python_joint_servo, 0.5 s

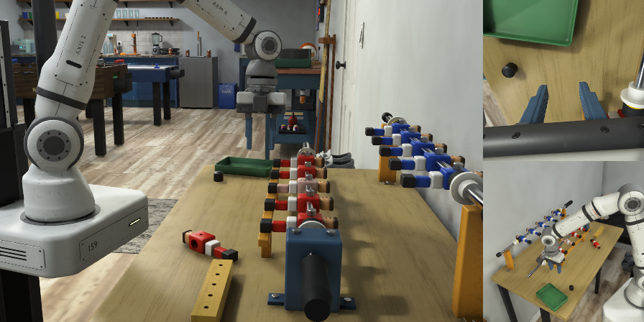R joints -38 15 111 -6 57 117, 426 264 93, 2 -10 -99, 97 25 -1, 41. Torso joints 403. Camera 815 -848 331, -36 91 -23, 93 37 0
arm.servo_j([-0.669, 0.257, 1.937, -0.107, 0.996, 2.046])
arm.gripper.move(0.041)
torso.move(0.403)

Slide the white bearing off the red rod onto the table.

arm.servo_j([-0.766, 0.475, 1.618, -0.453, 1.341, 2.255])
